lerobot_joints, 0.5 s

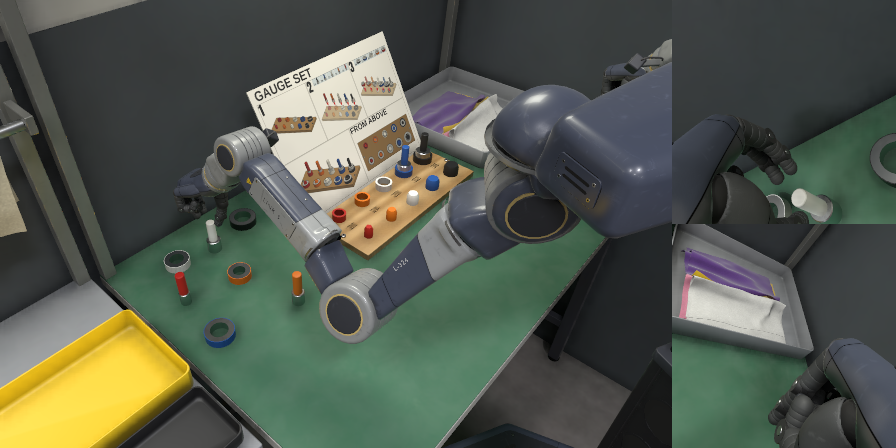R joints -11 37 40 122 -4 -113 -31, 450 -298 1032, 9 0 -100, 100 -4 9, 0, tips 21 44 80, 17 48 124, 6 43 74, -10 40 66, -22 39 60. L joints 59 43 -33 77 16 -74 12, 533 543 931, 5 4 -100, -81 -58 -7, 31, tips 15 -24 124, 24 -70 125, 7 -70 125, -10 -41 65, -22 -39 59. Torso joints 604. Base. Camera -311 602 1602, 71 -27 -65, -36 -93 0
{"right_j1.pos": -11.2, "right_j2.pos": 37.0, "right_j3.pos": 39.9, "right_j4.pos": 122.2, "right_j5.pos": -4.2, "right_j6.pos": -112.9, "right_j7.pos": -31.1, "right_grip.pos": 0, "right_thumb_x.pos": 20.8, "right_thumb_y.pos": 44.4, "right_thumb_z.pos": 80.0, "right_index_x.pos": 17.2, "right_index_y.pos": 47.5, "right_index_z.pos": 124.4, "right_middle_x.pos": 5.8, "right_middle_y.pos": 43.5, "right_middle_z.pos": 74.1, "right_ring_x.pos": -10.0, "right_ring_y.pos": 39.8, "right_ring_z.pos": 66.2, "right_little_x.pos": -22.0, "right_little_y.pos": 38.8, "right_little_z.pos": 59.8, "left_j1.pos": 58.9, "left_j2.pos": 43.2, "left_j3.pos": -32.9, "left_j4.pos": 77.4, "left_j5.pos": 15.8, "left_j6.pos": -73.5, "left_j7.pos": 11.6, "left_grip.pos": 33, "left_thumb_x.pos": 15.0, "left_thumb_y.pos": -23.7, "left_thumb_z.pos": 124.1, "left_index_x.pos": 24.0, "left_index_y.pos": -70.2, "left_index_z.pos": 125.1, "left_middle_x.pos": 6.7, "left_middle_y.pos": -69.9, "left_middle_z.pos": 125.3, "left_ring_x.pos": -9.7, "left_ring_y.pos": -40.6, "left_ring_z.pos": 65.5, "left_little_x.pos": -21.7, "left_little_y.pos": -39.1, "left_little_z.pos": 59.5, "t1.pos": 603.6, "forward.pos": 0.0, "left.pos": 0.0, "turn_left.pos": 0.0}

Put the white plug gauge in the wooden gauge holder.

{"right_j1.pos": -11.2, "right_j2.pos": 37.0, "right_j3.pos": 39.9, "right_j4.pos": 122.2, "right_j5.pos": -4.2, "right_j6.pos": -112.9, "right_j7.pos": -31.1, "right_grip.pos": 0, "right_thumb_x.pos": 20.9, "right_thumb_y.pos": 44.4, "right_thumb_z.pos": 80.7, "right_index_x.pos": 17.1, "right_index_y.pos": 47.5, "right_index_z.pos": 124.5, "right_middle_x.pos": 5.8, "right_middle_y.pos": 43.5, "right_middle_z.pos": 74.0, "right_ring_x.pos": -10.1, "right_ring_y.pos": 40.0, "right_ring_z.pos": 66.4, "right_little_x.pos": -22.7, "right_little_y.pos": 38.6, "right_little_z.pos": 60.4, "left_j1.pos": 58.9, "left_j2.pos": 40.4, "left_j3.pos": -33.2, "left_j4.pos": 75.6, "left_j5.pos": 14.5, "left_j6.pos": -69.3, "left_j7.pos": 11.2, "left_grip.pos": 33, "left_thumb_x.pos": 15.1, "left_thumb_y.pos": -23.7, "left_thumb_z.pos": 124.1, "left_index_x.pos": 23.9, "left_index_y.pos": -70.6, "left_index_z.pos": 125.0, "left_middle_x.pos": 6.7, "left_middle_y.pos": -70.0, "left_middle_z.pos": 125.3, "left_ring_x.pos": -9.8, "left_ring_y.pos": -40.7, "left_ring_z.pos": 65.5, "left_little_x.pos": -21.5, "left_little_y.pos": -39.1, "left_little_z.pos": 59.5, "t1.pos": 603.6, "forward.pos": 0.0, "left.pos": -0.2, "turn_left.pos": 0.0}
